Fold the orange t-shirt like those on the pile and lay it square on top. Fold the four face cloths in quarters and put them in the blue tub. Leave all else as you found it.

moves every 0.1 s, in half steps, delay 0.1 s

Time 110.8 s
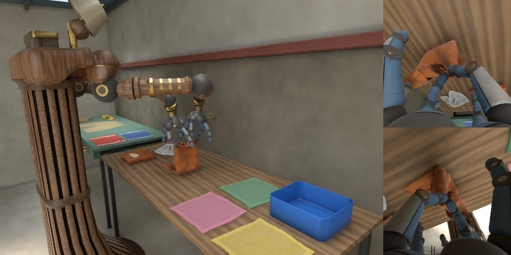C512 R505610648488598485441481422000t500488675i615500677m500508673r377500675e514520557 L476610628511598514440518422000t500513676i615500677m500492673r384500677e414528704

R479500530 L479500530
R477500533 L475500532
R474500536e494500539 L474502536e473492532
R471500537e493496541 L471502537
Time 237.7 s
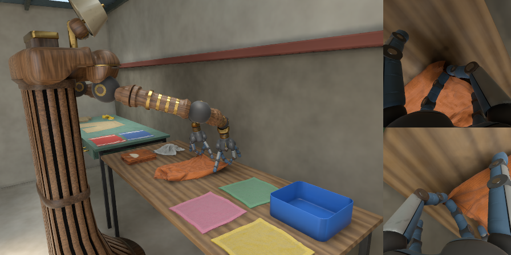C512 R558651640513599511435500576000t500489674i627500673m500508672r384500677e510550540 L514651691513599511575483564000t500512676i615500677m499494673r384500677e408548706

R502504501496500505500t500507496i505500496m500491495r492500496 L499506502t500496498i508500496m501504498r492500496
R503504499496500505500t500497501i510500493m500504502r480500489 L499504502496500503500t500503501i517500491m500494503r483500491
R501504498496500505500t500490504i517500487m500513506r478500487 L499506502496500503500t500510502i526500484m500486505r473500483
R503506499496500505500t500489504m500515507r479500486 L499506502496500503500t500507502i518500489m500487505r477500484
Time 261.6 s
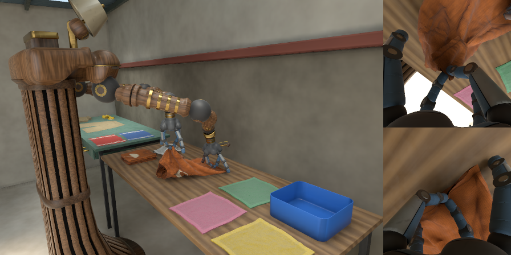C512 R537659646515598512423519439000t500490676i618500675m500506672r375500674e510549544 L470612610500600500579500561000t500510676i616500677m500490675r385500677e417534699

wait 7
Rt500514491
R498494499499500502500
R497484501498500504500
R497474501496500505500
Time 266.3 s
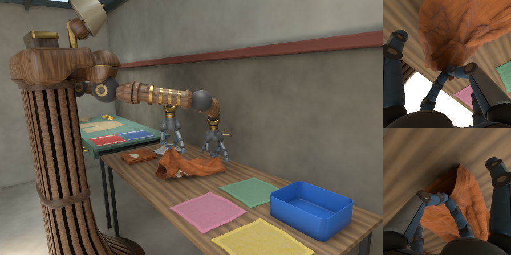C512 R535641646500600500421500438000t500489676i616500677m502504671r375500674e513538550 L470612610500600500579500561000t500510676i616500677m500490675r385500677e417534699

hold
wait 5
R495490506 L491494505
R493478514 L485486508500498500500
R490470520 L479480512
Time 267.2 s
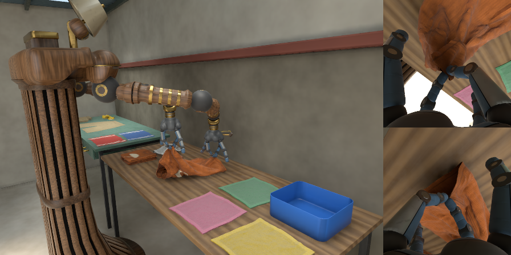C512 R535640647500600500421500438000t500489676i616500677m502504671r375500674e513538550 L469611610500600500579500561000t500510676i616500677m500490675r385500677e417534700

R489468522 L476476513500496500500
R489464523 L474474512e488482521
R488462525 L473472514500496500500e489478519
R486458529 L472470517
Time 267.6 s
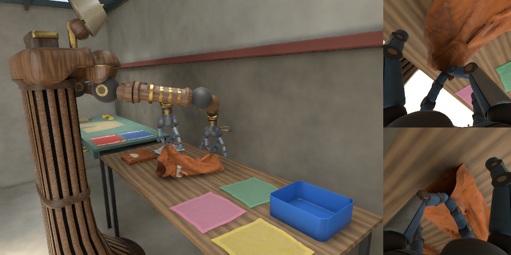C512 R534633651500600500421500438000t500489676i616500677m502504671r375500674e513535553 L465606613500600500577500563000t500510676i616500677m500490675r385500677e414531704

R485454531 L472468517500496500500
R484450532e500472531 L471466519500496500500
R483450534e499472530 L468464520499496502500
R482446536e498474532 L468462524
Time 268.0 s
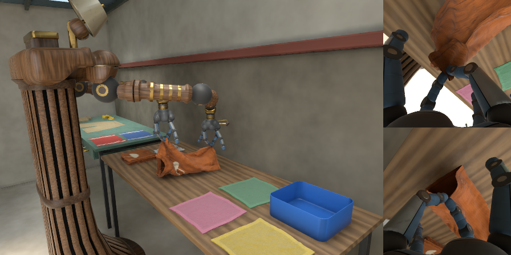C512 R531623658500600500421500438000t500489676i616500677m502504671r375500674e513530558 L459599616501600500576500566000t500510676i616500677m500490675r385500677e411527709

R481446535e498472532 L468460524500498500500
R479444534e497472530 L468458524500496500500
R475442537 L469456527
R474438539 L469454527
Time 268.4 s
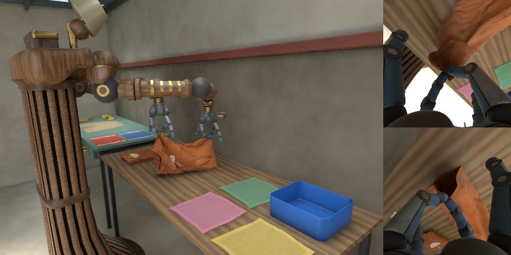C512 R527612666500600500421500438000t500489676i616500677m502504671r375500674e513523564 L452590622501600499574500567000t500510676i616500677m500490675r385500677e405522715

R474442541e492470539 L466456528501498503500e487488514
R474440541500502500500e491466540 L468452529e473470524
R474438541e491470538 L468452529500498500500e465460530
R472436540500502500500e490472539 L467450531500498500500e464468529
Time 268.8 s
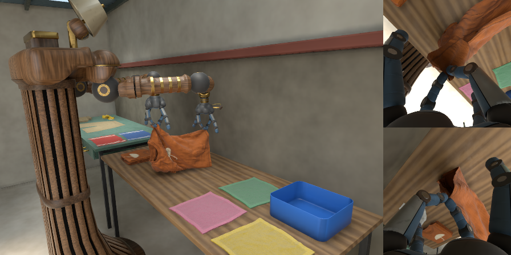C512 R522598674500600500421500439000t500489676i616500677m502504671r375500674e511516571 L446580628500600500573500568000t500510676i616500677m500490675r385500677e400517721

R472438540e486468542 L467452531
R471438541 L469452532501498503500
R471436541500502500500 L470450530
R470438539 L470450530500498500500
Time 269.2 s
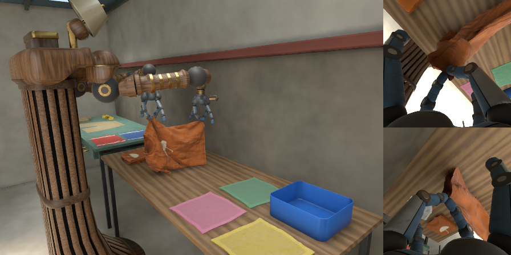C512 R516584683500600500420500439000t500489676i616500677m502504671r375500674e508509580 L439569635500600500572500569000t500510676i616500677m500490675r385500677e392511727

R470440539e481470540 L470452530500496500500
R468440538e478464545 L472454531
R471440537500502500500 L472454531e462468519
R470442534 L473454529e451440518
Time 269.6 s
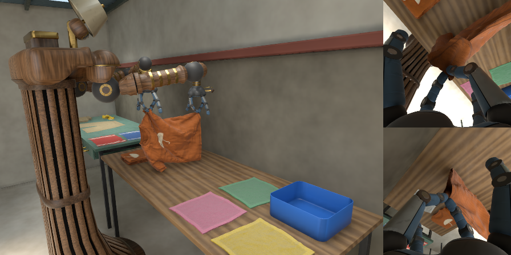C512 R510571692500600500420500440000t500489676i616500677m502504671r375500674e504502588 L433558642501600499570500571000t500510676i616500677m500490675r385500677e384506732

R470442534 L475454528e448434515
R471444533 L475456528e455460514
R472446531 L475458528e462482515
R473448532500502500500 L476460526e465486512
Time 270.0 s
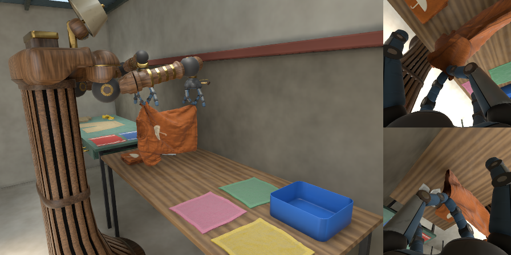C512 R504558700500600500419500441000t500489676i616500677m502504671r375500674e499496596 L428548648501600500571500571000t500510676i616500677m500490675r385500677e373495735

R474452530 L477462524e468488511
R473452527 L478462523e469484509
R475454524 L479464521e459464507
R478460523 L480468519e452452503
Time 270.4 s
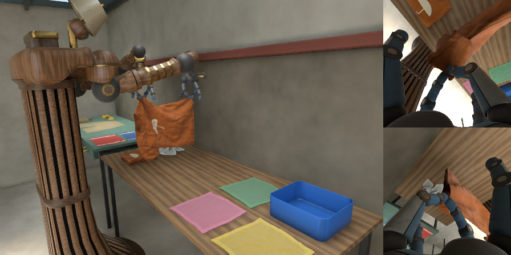C512 R498547707500600500419499442000t500489676i616500677m502504671r375500674e493491604 L423539654501600499570500571000t500510676i616500677m500490675r385500677e365491738

R481462522 L482470518e459464502
R481466520 L483472516e470482503
R483470516501502498500 L486476515
R484474514 L488480512
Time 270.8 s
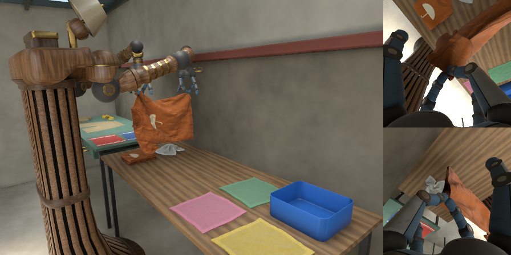C512 R494538712500600500419499442000t500489676i616500677m502504671r375500674e488487610 L419532659500600499571500571000t500510676i616500677m500490675r385500677e356483739

R488476512 L489482508
R491486505 L492490503
hold
hold
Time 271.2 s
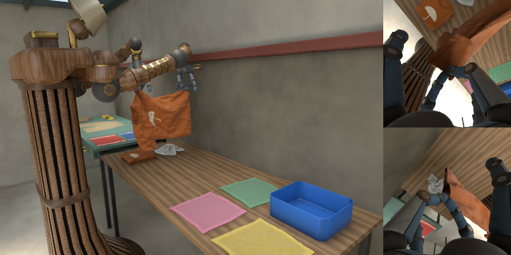C512 R492533715500600500418500442000t500489676i616500677m502504671r375500674e484485613 L417528661500600499570500571000t500510676i616500677m500490675r385500677e353483739

hold
hold
L498500499
hold
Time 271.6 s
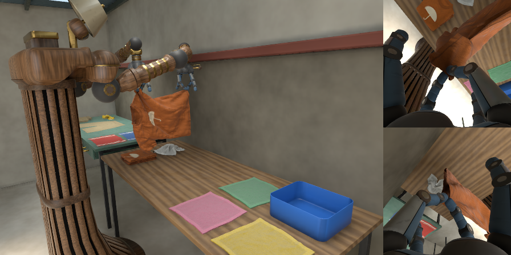C512 R492534715500600500418500442000t500489676i616500677m502504671r375500674e484485613 L417528661500600499570500571000t500510676i616500677m500490675r385500677e353483739

R500500496
hold
hold
hold
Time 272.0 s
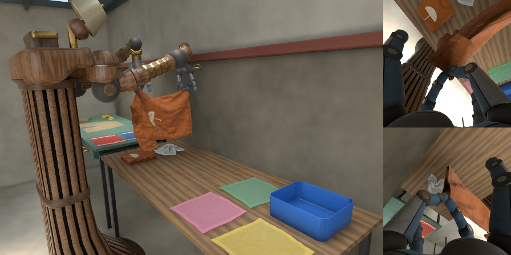C512 R492534715500600500418500442000t500489676i616500677m502504671r375500674e484485613 L417528661500600499570500571000t500510676i616500677m500490675r385500677e353483739

hold
hold
hold
hold
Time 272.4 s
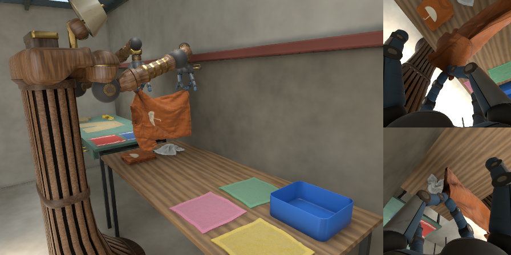C512 R492534715500600500418500442000t500489676i616500677m502504671r375500674e484485613 L417528661500600499570500571000t500510676i616500677m500490675r385500677e353483739

hold
hold
hold
hold
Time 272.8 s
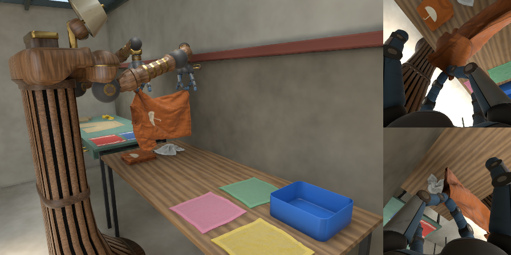C512 R492534715500600500418500442000t500489676i616500677m502504671r375500674e484485613 L417528661500600499570500571000t500510676i616500677m500490675r385500677e353483739

hold
hold
hold
hold
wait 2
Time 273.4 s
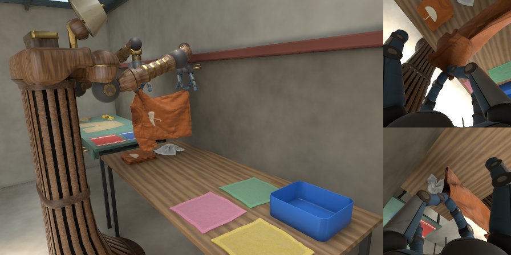C512 R492534715500600500418500442000t500489676i616500677m502504671r375500674e484485613 L417528661500600499570500571000t500510676i616500677m500490675r385500677e353483739

hold
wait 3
R497514496 L499514497
R497528496 L500528496
R500536496 L500538496e502516505
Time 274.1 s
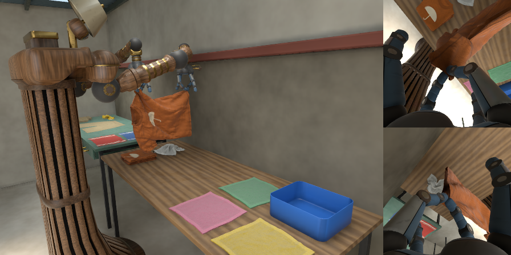C512 R491536715500600500418500442000t500489676i616500677m502504671r375500674e485486613 L417530661500600500570500571000t500510676i616500677m500490675r385500677e353483739

R502536496 L500540496
R500540496 L500542496
R500544496e510522498 L501546494
R501546494e511520496 L504548491
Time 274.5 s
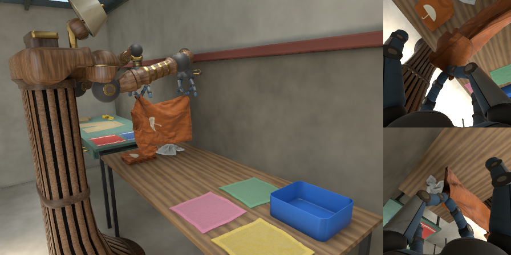C512 R492544714500600500418500442000t500489676i616500677m502504671r375500674e487490612 L417539661500600500571500571000t500510676i616500677m500490675r385500677e354488741

R502548492e512522495 L506548487
R506550487e516524490 L511548483
R514552480e520524481 L516550477
R519554474 L521552470
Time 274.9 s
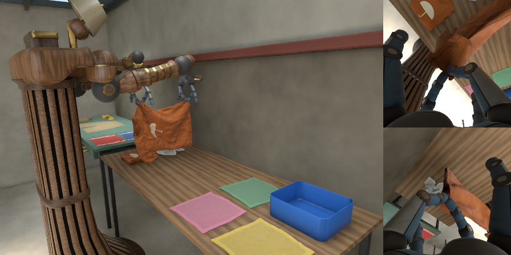C512 R493555713501600500418500442000t500489676i616500677m502504671r375500674e490495610 L419550658500600500570500571000t500510676i616500677m500490675r385500677e358493741

R522556468 L526552464e546518487
R526554466 L531552459e553516482
R527554462 L530554457e558520477
R527556462 L530556457e555526478
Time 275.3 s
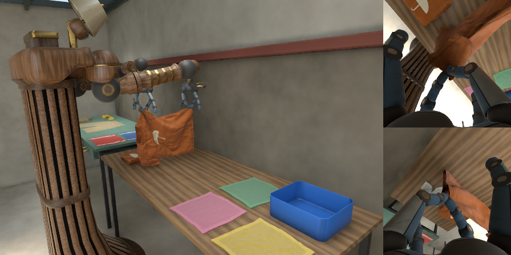C512 R499567706500600500418500442000t500489676i616500677m502504671r375500674e496500603 L426561651500600500571500571000t500510676i616500677m500490675r385500677e368496738

R527556462 L532556458e553526479
R527558462 L531558459
R530556461 L532558458
R531556459e519528465 L532558458
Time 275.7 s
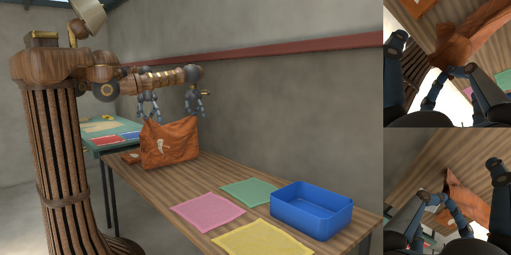C512 R505579698500600500418500442000t500489676i616500677m502504671r375500674e502507595 L433574642499600500570501571000t500510676i616500677m500490675r385500677e381502733

R534554457e518522462 L533558456
R534554454 L534560454
R534556454 L534560454
R536556453 L534558454e547532463
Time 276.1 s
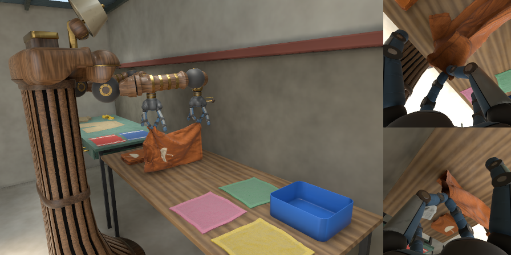C512 R513592689500600500418500442000t500489676i616500677m502504671r375500674e506512587 L441587633499600500570501571000t500510676i616500677m500490675r385500677e393510726

R536556453e511530463 L536558453e548530461
R536554453e510524465 L536558453e548536457
R536552453500500500500e511524463 L534558452e544536459
R536556453e509528464 L534558452e541536458
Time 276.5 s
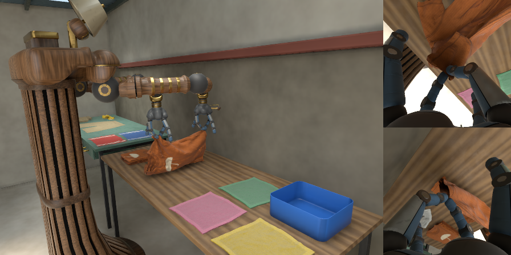C512 R521604679500600500418500442000t500489676i616500677m502504671r375500674e509519578 L449600623499600500570501571000t500510676i616500677m500490675r385500677e404517717

R535554455 L535556455e536538458
R535554455 L535556455e535536455
R534552454 L534556454
R533552456 L532556453
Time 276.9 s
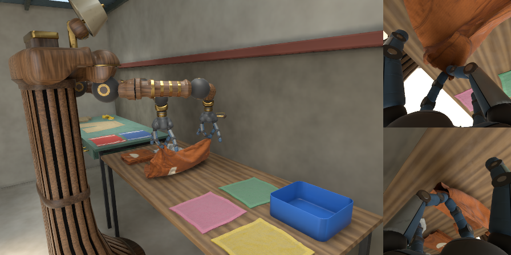C512 R530616669500600500418500442000t500489676i616500677m502504671r375500674e511525570 L458612613499600500570501571000t500510676i616500677m500490675r385500677e413525706

R532552458 L534554454499498497500
R532550458 L533552456
R531550459e502522477 L530550457501498498500e525528450
R531548459 L530550457e525524450
